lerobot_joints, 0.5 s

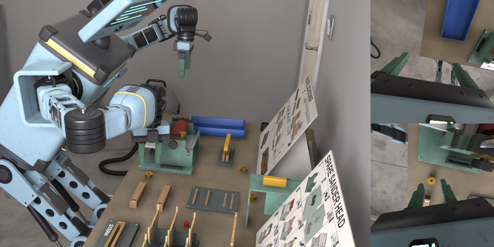R joints 129 57 -93 136 94 -89 -37, 374 -220 60, 0 0 -100, 90 43 0, 40. L joints 141 63 -78 125 -66 108 -113, 386 281 211, 0 0 -100, 0 -100 0, 110. Torso joints 318. Base. Camera 699 -1559 752, -15 91 -38, 98 18 4
{"right_j1.pos": 128.5, "right_j2.pos": 57.2, "right_j3.pos": -92.5, "right_j4.pos": 135.8, "right_j5.pos": 93.8, "right_j6.pos": -89.2, "right_j7.pos": -37.0, "right_grip.pos": 37, "left_j1.pos": 141.2, "left_j2.pos": 62.9, "left_j3.pos": -77.8, "left_j4.pos": 124.7, "left_j5.pos": -66.1, "left_j6.pos": 107.8, "left_j7.pos": -113.4, "left_grip.pos": 100, "t1.pos": 318.3, "forward.pos": 0.0, "left.pos": 0.0, "turn_left.pos": 0.0}

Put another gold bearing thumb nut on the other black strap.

{"right_j1.pos": 125.6, "right_j2.pos": 57.6, "right_j3.pos": -93.4, "right_j4.pos": 136.1, "right_j5.pos": 90.4, "right_j6.pos": -88.2, "right_j7.pos": -51.7, "right_grip.pos": 37, "left_j1.pos": 141.2, "left_j2.pos": 62.9, "left_j3.pos": -77.8, "left_j4.pos": 124.7, "left_j5.pos": -66.1, "left_j6.pos": 107.8, "left_j7.pos": -113.5, "left_grip.pos": 100, "t1.pos": 318.1, "forward.pos": 0.1, "left.pos": 0.2, "turn_left.pos": 0.0}
